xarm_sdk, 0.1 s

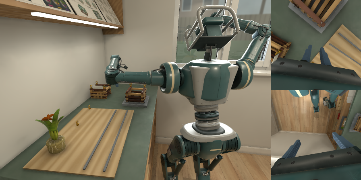R 302 -183 457, 0 0 -100, 0 100 0, 110. L 410 514 186, 0 0 -100, -99 -12 0, 28. Base. Camera -757 493 550, 94 -10 -34, -12 -99 -2
right.set_servo_cartesian([301.9, -182.6, 457.4, 180.0, 0.0, -180.0])
right.set_gripper_position(850)
left.set_servo_cartesian([410.4, 514.5, 185.6, -179.7, 0.2, -83.1])
left.set_gripper_position(215)
base.move(0.0, 0.0, 0.0)

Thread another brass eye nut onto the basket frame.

right.set_servo_cartesian([301.7, -182.6, 457.5, 180.0, 0.0, -180.0])
left.set_servo_cartesian([371.6, 550.6, 175.6, -179.7, 0.2, -73.6])
base.move(0.1, 0.0, 0.0)
